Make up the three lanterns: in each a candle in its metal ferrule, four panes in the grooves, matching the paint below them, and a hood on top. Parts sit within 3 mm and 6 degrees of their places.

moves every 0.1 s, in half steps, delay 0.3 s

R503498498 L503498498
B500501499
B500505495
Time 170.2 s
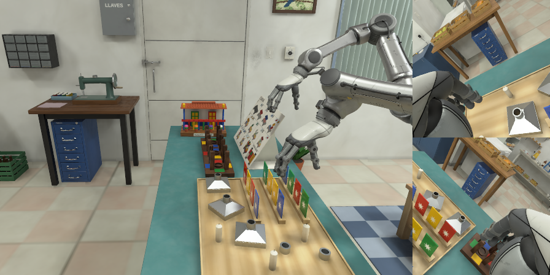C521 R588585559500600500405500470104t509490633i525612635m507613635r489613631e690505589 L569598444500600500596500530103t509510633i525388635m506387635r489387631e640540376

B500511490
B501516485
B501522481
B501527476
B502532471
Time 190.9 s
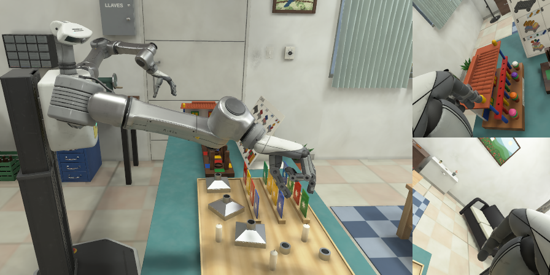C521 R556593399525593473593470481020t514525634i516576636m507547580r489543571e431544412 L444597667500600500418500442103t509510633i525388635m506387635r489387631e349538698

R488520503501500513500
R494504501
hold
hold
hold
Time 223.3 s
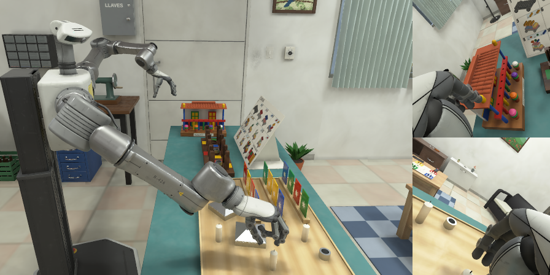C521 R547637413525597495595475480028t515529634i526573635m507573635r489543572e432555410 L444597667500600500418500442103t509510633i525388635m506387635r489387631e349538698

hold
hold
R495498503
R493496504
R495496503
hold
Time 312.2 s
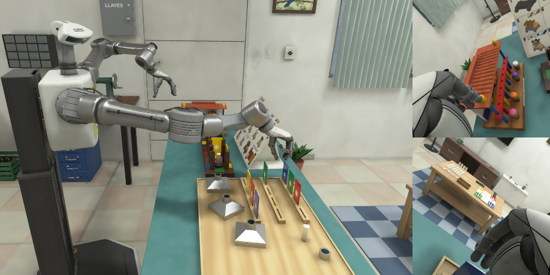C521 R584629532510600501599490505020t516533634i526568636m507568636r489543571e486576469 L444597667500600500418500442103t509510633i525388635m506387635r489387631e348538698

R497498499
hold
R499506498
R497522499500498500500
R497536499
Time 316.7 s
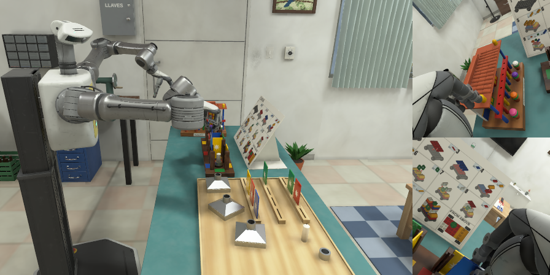C521 R510612565511599500599489508000t517541634i525555635m507556634r489547560e488566473 L444597667500600500418500442103t509510633i525388635m506387635r489387631e349538698

Rt499513495
R499496498501502502500t499513495
R501494497501506502500t499513495
R500500496t499513495
R498510497t499513495
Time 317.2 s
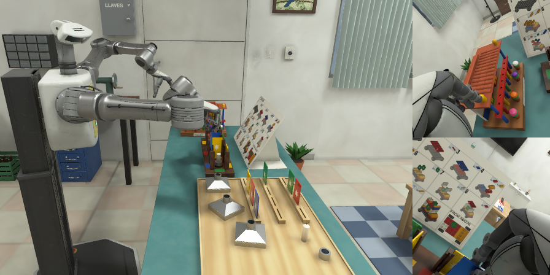C521 R510612565510599501599490508000t517541633i525555635m507556634r489547560e488566473 L444597667500600500418500442103t509510633i525388635m506387635r489387631e349538698

R498510497t499513496
R499504498t499513496
Rt499513495
Rt499513495
Rt499513495
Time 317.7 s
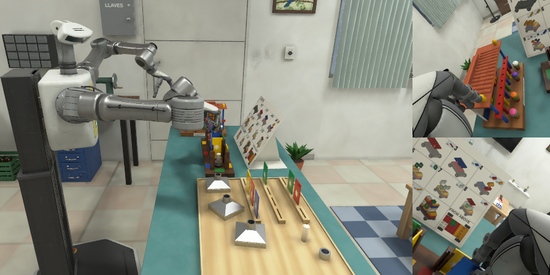C521 R510613565510600501599490505000t517541634i525555635m507556634r489547560e488567474 L444597667500600500418500442103t509510633i525388635m506387635r489387631e349538698

R498516497t498513495
R498538497t498513495e501522502
R498554497502500499500t498513495e499528498
R498560497t498513495
R498560497t498513495
R499558498t498513495
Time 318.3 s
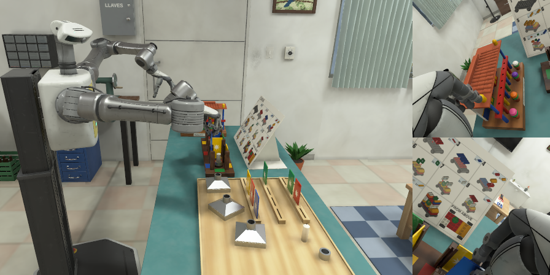C521 R510619565510600501599490505000t517541633i525555635m507556634r489547560e488569474 L444597667500600500418500442103t509510633i525388635m506387635r489387631e349538698

R499548498t498513496
R499534498t498511497i499494498m499496498
R498518497t499505499i499497499m500498499
Rt500500499i500501500m501500500
R499500498m500501500
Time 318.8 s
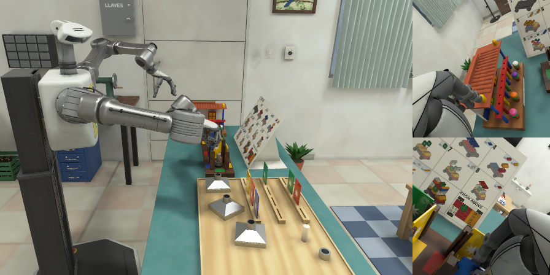C521 R510633565510599501599490505000t517541633i525555635m507556634r489547560e487578474 L444597667500600500418500442103t509510633i525388635m506387635r489387631e349538698

Rt500499500i500501500
Rt500499500i500501500m500501500
Rt500498500i500502500m500503500
Rt499494500i500507500m500508500r500499502
Rt499493501i500511500m500509501r500498505
Ri500509500r500499506
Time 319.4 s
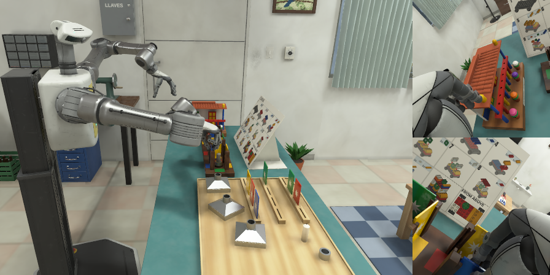C521 R510635565510599501599490505002t517539634i526557636m507558635r489547560e487580474 L444597667500600500418500442103t509510633i525388635m506387635r489387631e349538698

Rt500498501r500499506
R498486497t500501500m500502500r500499505
R498466497r500499504
R511446488e501462490
R534438474e498450478
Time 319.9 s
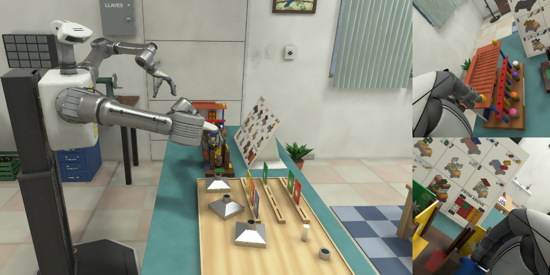C521 R510635565510599501599490505020t515532634i526568636m507567635r489545567e487580474 L444597667500600500418500442103t509510633i525388635m506387635r489387631e349538698

R559452459
R578482444
R592502436
R594508432
R594508432e487494461
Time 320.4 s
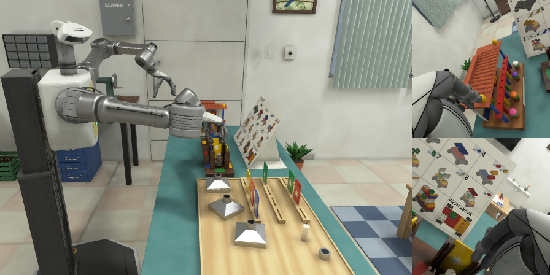C521 R516623561510599501599490505019t516533634i526568636m507568635r489544571e486572468 L444597667500600500418500442103t509510633i525388635m506387635r489387631e349538698

R592508433e486492466
R592508436
R592510436
R594508435
R594508435
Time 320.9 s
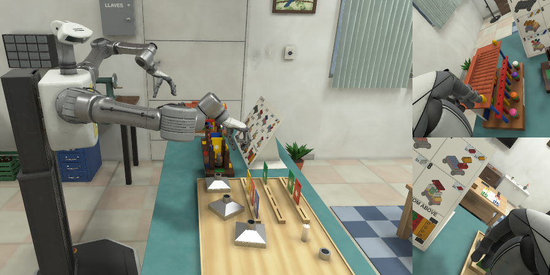C521 R541625544509600501599490505019t516533634i526568636m507568635r489544571e481570456 L444597667500600500418500442103t509510633i525388635m506387635r489387631e349538698

R594508435e506504506
R594508435e505506511
R592508436e510506520
R588510438
R578508447
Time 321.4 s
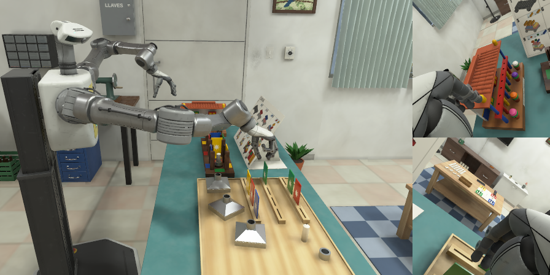C521 R565628527509600501599491505019t516533634i526568636m507568635r489544571e480570453 L444597667500600500418500442103t509510633i525388635m506387635r489387631e349538698

R559506459
R536502475498500497500
R513500490
hold
R497498499
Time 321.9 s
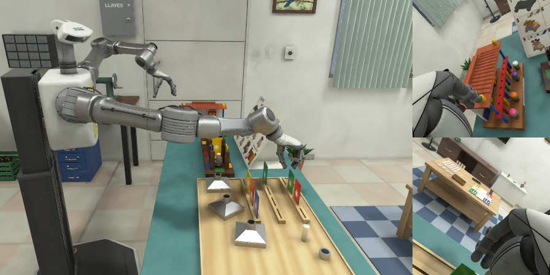C521 R587630512509600502599491505019t516533634i526568636m507568635r489544571e483572459 L444597667500600500418500442103t509510633i525388635m506387635r489387631e349537698

hold
R498512501
R497528499
R499538498
R499538498i500499500m500499500
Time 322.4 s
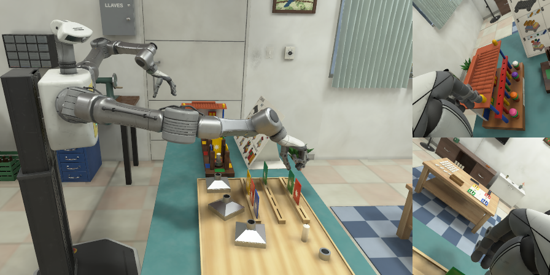C521 R589630510510599501599490505019t516533634i526568636m507568635r489544571e483572460 L444597667500600500418500442103t509510633i525388635m506387635r489387631e349537698

R498528501t501503500i500496500m500496500
R497514499t501505500i500494500m500495500
R497502499i500494500m500495500
R497500499t501504500i500494500m500495500
R497500499t501504500i500494500m500495500
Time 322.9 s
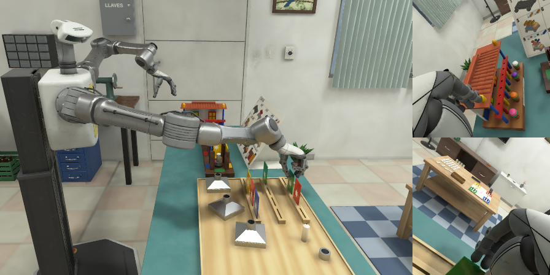C521 R589639511510599500599490506017t516534634i526567636m507567635r489544571e483577461 L444597667500600500418500442103t509510633i525388635m506387635r489387631e349537698

Ri500494500m500495500
R497500499t501504500m500494499
Rt500501500m500499500
Rt501507498i499496498m499498499r500500499
Rt501513495i498493497m499496497r500500497
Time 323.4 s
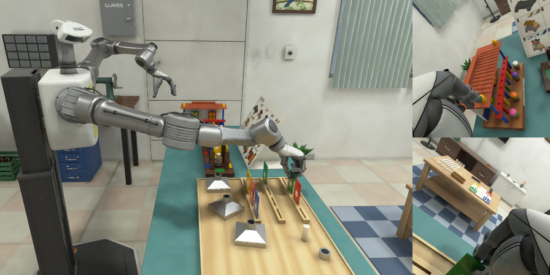C521 R589640511510599501599490505002t517540634i526558636m507559636r489544571e483578461 L444597667500600500418500442103t509510633i525388635m506387635r489387631e349537698

Rt501516494i498492496m499494496
Rt501514495r500500497
Rt501514495i498491497m500493497r500500497
Rt501514495i497491497r500500497
R496498500t501514495r500500497
